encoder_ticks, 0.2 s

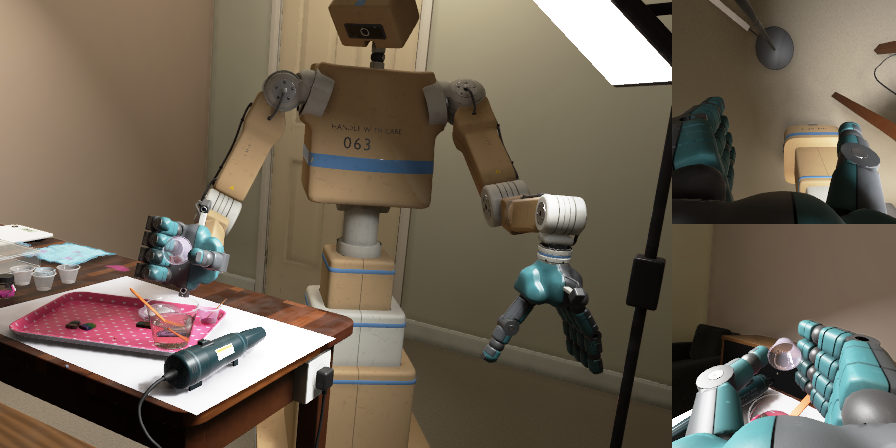R joints 4 25 87 -137 -21 -116, 654 -438 164, 95 -12 30, -16 -98 12, 38, tips 0 -33 180, 43 30 184, 14 30 184, -14 30 184, -43 30 184. L joints 49 13 56 14 -102 97, 655 242 3, 0 0 -100, 0 -100 0, 156, tips 0 97 180, 43 -93 183, 14 -93 183, -14 -93 183, -43 -93 183. Torso joints 444. Camera 1759 -339 455, -97 15 -20, 13 99 8
2090,2331,3033,488,1809,726,38,0,-33,180,43,30,184,14,30,184,-14,30,184,-43,30,184,2607,2192,2688,2210,892,3151,156,0,97,180,43,-93,183,14,-93,183,-14,-93,183,-43,-93,183,444

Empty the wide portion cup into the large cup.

2094,2324,3028,488,1792,728,35,0,-32,180,43,29,183,14,29,183,-14,29,183,-43,29,183,2607,2192,2688,2210,892,3151,156,0,97,180,43,-93,183,14,-93,183,-14,-93,183,-43,-93,183,444
